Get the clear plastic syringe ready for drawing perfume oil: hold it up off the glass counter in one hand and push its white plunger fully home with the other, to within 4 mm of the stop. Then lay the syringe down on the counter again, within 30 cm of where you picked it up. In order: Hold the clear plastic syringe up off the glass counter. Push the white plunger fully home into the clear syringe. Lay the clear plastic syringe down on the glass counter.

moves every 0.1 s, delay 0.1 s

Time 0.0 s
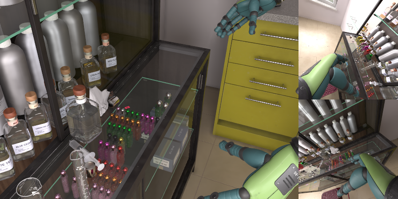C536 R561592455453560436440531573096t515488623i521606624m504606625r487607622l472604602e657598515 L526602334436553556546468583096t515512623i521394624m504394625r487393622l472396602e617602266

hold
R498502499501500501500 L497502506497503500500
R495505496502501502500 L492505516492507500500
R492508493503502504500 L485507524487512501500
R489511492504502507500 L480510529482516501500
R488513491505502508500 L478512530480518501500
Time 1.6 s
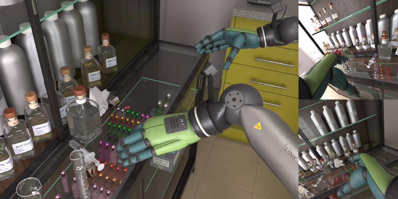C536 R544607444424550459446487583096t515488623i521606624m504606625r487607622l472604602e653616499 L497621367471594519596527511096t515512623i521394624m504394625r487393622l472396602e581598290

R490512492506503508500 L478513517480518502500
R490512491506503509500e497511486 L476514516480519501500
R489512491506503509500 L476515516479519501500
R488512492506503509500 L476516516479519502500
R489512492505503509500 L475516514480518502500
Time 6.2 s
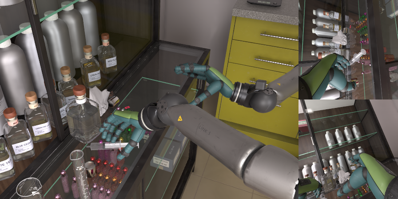C536 R526623432404523481472447580096t515488623i521606624m504606625r487607622l472604602e645629475 L478648396443579475537497407053t515487624i521419626m504419625r488419622l473414609e564594319

L493503513506516502500t500499500i500504500m500504500r500503500l500503500
L494505513505515501500t500494499i500506499l500504500
L493506513505514501500t499509501i500498500
L493509512504510502500
L494514510503506501500t500505501
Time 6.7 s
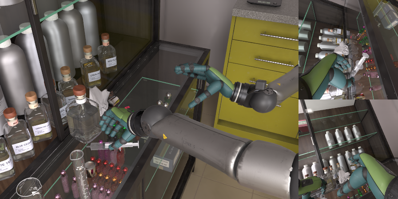C536 R526623432404523481472447580096t515488623i521606624m504606625r487607622l472604602e645629475 L473650405437578503507509401038t515478624i521426625m504425625r488424622l473422609e561591324

L497512507
L499505503
hold
hold
Lt500499500m500501500r500501500
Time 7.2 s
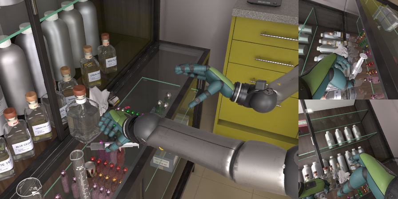C536 R526623432404523481472447580096t515488623i521606624m504606625r487607622l472604602e645629475 L472654407437578506504510401042t515482625i521425625m504425625r488424622l473422609e562594328

L500502500t500498500r500503500l500503500
L500503500t501487498i500506499m500503499
L500504500t500498500i500502500m500502500l500502500
L499504500t500491499i500504500m500503500
L499505500t499504501i500500501m500500501
L500505500500499500500
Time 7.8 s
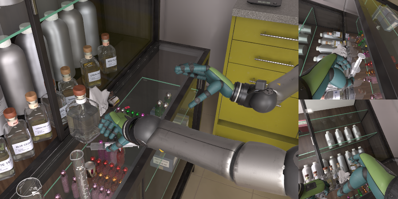C536 R526623432404523481472447580096t515488623i521606624m504606625r487607622l472604602e645629475 L472656407437578506503510401032t515475624i521428625m504428625r488427622l473425609e563595329

L500505500i500499500
L500505500
L500505500
L500506499
L500506500
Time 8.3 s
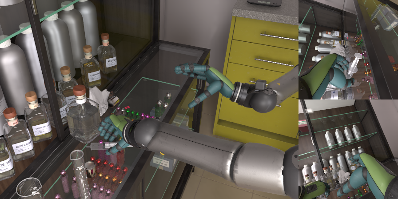C536 R526623432404523481472447580096t515488623i521606624m504606625r487607622l472604602e645629475 L472659407437578505504510401035t515478625i521428625m504427626r488427622l473425609e563597330

L500500500t501501500
hold
Lt503501500
hold
Lt502501500
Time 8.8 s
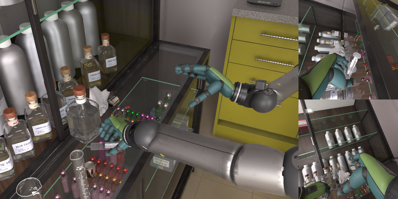C536 R526623432404523481472447580096t515488623i521606624m504606625r487607622l472604602e645629475 L472659407437578505504510401036t514479624i521428625m504427626r488427622l473425609e563597330

hold
Lt502499500i500501500m500502499r500501500l500501500
Lt501495500i500504500m500506499r500505500l500505500
L500501500r500505500
L500502500t501495500i500504500m500505500r500505500l500505500
Lt501496500i500504500m500504500r500505500l500505500
Lt501496500i500504500m500504500r500505500l500505500
Lt501496500i500504500m500504500r500505500l500505500
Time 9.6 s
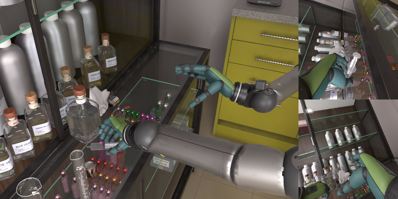C536 R526623432404523481472447580096t515488623i521606624m504606625r487607622l472604602e645629475 L472660407437577505504510401024t514473624i521434625m504435625r488435622l472432609e563597331

Lt501495500i500505500m500504500r500505500l500505500
Lt501495500i500505500m500504500r500505500l500505500
L500501500t501500500i500505500m500499500r500505500l500505500
Rt509505502i500504498m500501500 Lt501499500i500502500m500501500l500504500
Rt540530500i501512494m500511498r500505499l500501499 Lt501494498i500503499
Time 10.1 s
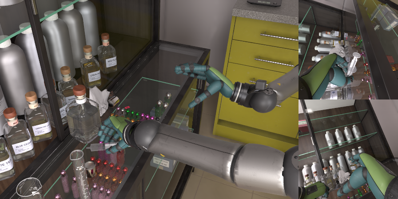C536 R526623432404523481472447580096t517489623i521606624m504606625r487607622l472604602e645629475 L472659407437577505504510401018t514471625i521438626m504438625r488443622l472441609e563597331

Rt558560485i504528483m500526493r498515494l497504497 Li500502499
Rt548584465i505535474m500534486r497523488l493512491 Li500503499m500502499r500501500
Rt506586453i505529476m500530483r496526484l489518485
Rt482560465i502514487m501521484r497517488l491516485 Lt500495499
Rt483527483r498514488l494510488
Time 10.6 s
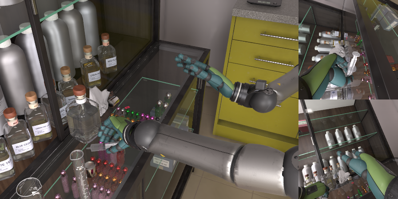C536 R526623432404523481472447580043t574585586i526641600m504645610r484634608l464617592e645629475 L472659407437577505504510401016t515469624i521437626m504438625r488444622l472442609e563597331

Rt490507497i498494506m500502498r499507493l498503496
Rt496492507i492470523m499475516r500491507l499499500
Rt491478512i491438529m499422517r502445520l503471517
Rt482464510i493420519m501400480r506407496l512432508
Rt470456499i498436504m503426455r507416456l516423477
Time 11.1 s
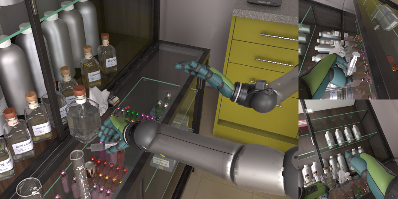C536 R526623432404523481472447580000t550581588i516584629m504574619r485585619l466589605e645629475 L472659407437577505504511401016t515469624i521437626m504438625r488444622l472442609e563597331

Rt472465493i501463496m502469460l511449458
Rt483479494i501488497l507484465
Rt492490498i501496499m500498493l503499486
Rt497498498i500498500r500500495l501500495
Rt497498499i500498500 Lt500488497i500508498m500504499
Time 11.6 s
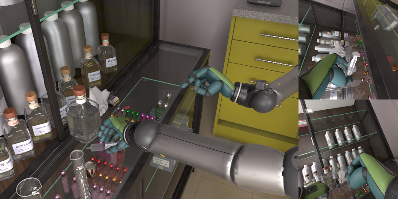C536 R526623432404523481472447580000t523545582i517549625m506544576r490540569l477538561e645629475 L472659407437577505504511401016t515469624i521437626m504438625r488444622l472442609e563597331

Rt499499498l500500499 Lt501480494i500511496m500506498
Rt499499498 Lt501480494i500512496m500507498
Li500512496l500501500
Lm501507497
R499502501 L500496500
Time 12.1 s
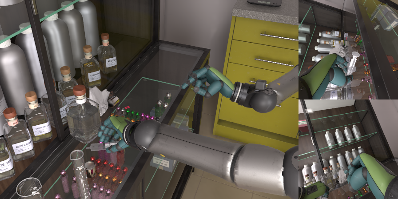C536 R526623432404523481472447580000t521544580i517548624m506543575r490540566l477538560e645629475 L472659407437577505504511401014t514467624i521438625m504438626r488444622l472442609e563597331

R497504502499500499500 L500489500498499500500
R494507503497501499500 L500477501496497498500t501484495i499510497
R492509503496501498500 L501469501493495496500t501487496i499508497m500506498
R491510503496501498500 L502463501490493495500t501486496i499509497
R491509504496502498500 L504458502488490493500t501487496
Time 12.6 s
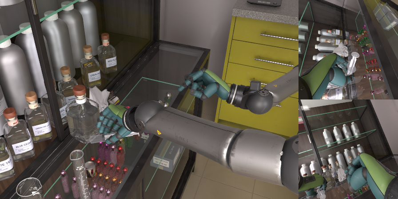C536 R523627433405524481471451582000t521544580i517548624m506543575r490540566l477538560e645629474 L472649407440580496510502400014t514468624i521438625m504438625r488444622l472443609e560589328

R492509503496502497500 L507458503487489492500t501485495
R492509502495501497500 L513460505486489493500
R491509501495501498500 L521474510486489493500t501483495i499510497m500507497
R490508500496502498500 L528490517487489492500t502482494i499511497e496482528
R489507500496502497500 L527507521488490493500t502481493i499512496
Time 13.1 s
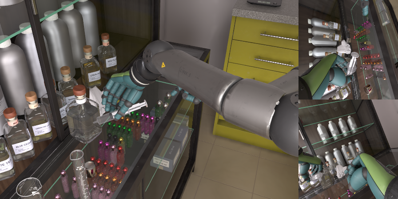C536 R519632434405526481472460587000t521544580i517548624m506543575r490540566l477538560e642629470 L480630409454582465528476407014t514468624i521438625m504439625r488444622l472443609e555573334

R489506498496501497500 L520517523489492494500
R489506497496501498500 L514521521491494495500t501484495i500510497
R490504496496501498500 L508518517494496497500t501487496i500508497m501506498
R492502496 L503511509
R494501497499501499500 L501505504
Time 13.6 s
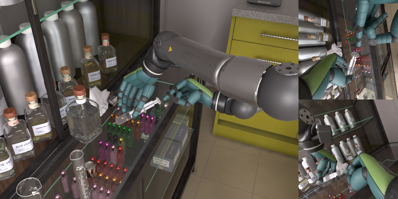C536 R513635433406529481472467590000t521544580i517548624m506543575r490540566l477538560e638628464 L489638419467578447536459416014t514468624i521438625m504439625r488444622l472443609e557573354

R497501499 L500501500500500500500
R499500499 L500500500
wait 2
R500500500
R499500500
R497499499
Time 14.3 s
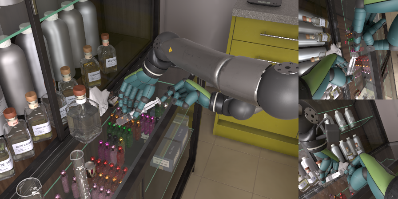C536 R512635432406530482472468591000t521544580i517548624m506543575r490540566l477538560e636628462 L489639419467578447536459416014t515468624i521438625m505438626r488444622l472443609e557574355

R495498497e494496500
R494499497
R495499498
R496500498i500498500
R495500497 Lt501485495i500509497m500507497
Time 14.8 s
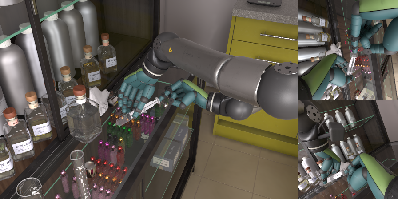C536 R509635431406530482472468591000t521544580i517548624m506543575r490540566l477538560e633626461 L489639419467578447536459416014t514468624i521438625m505438626r488444622l472443609e557574355

R495501497i500499500 Lt501483495i500510497
R495501497i500501500 Lt501481494i499511497m500508497
R495501497i500502501
R495501496
R495501497i500499500 Lm500508496
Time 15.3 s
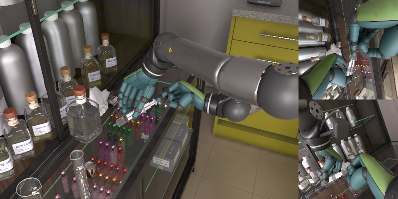C536 R507635429406530482472468591000t521544580i517548625m506543575r490540566l477538560e631625459 L489639419467578447536459416014t514468624i521438626m504439626r488444622l472443609e557574355

R495501497i500499500
R495500497
R495501497
R495501497
R495501497
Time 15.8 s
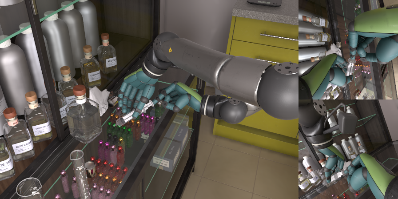C536 R504636428406530482472468591000t521544580i517547624m506543575r490540566l477538560e629624457 L489639419467578447536459416014t514468624i520439626m503439625r488444622l472443609e557574355

R495501497499500500500e493495499
R495501497i500501500e492493501
R495501497e492493501
R496501497i499502501e493493500
R496501498i499501501e493494500
